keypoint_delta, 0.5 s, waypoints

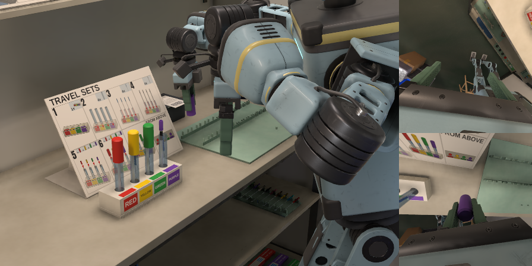R -24 614 1639, 12 99 6, 28 -9 95, 29. L 54 426 973, 0 100 0, 5 0 100, 110. Base. Camera 807, 0 40 92, 100 -1 0

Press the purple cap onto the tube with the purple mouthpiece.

R409443335521495534505499479 L500500500500500500500500500 B500500500
